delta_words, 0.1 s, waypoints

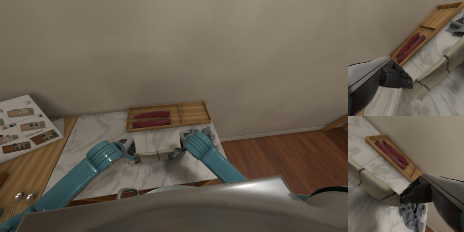R 49 547 228, 1 99 -11, -12 11 99, 0, tips 15 45 125, 22 53 126, 2 47 125. L -199 548 199, 1 99 -11, 11 -11 -99, 0, tips 15 -41 126, 22 -53 126, 6 -53 127. Base. Camera 1543, 0 79 61, 100 0 0

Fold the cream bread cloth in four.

R up 6 away 1 tipnear 2t504538481i496471486m503490493 L up 6 away 1 tipnear 2t505458479i497525487m499515491 B500501500
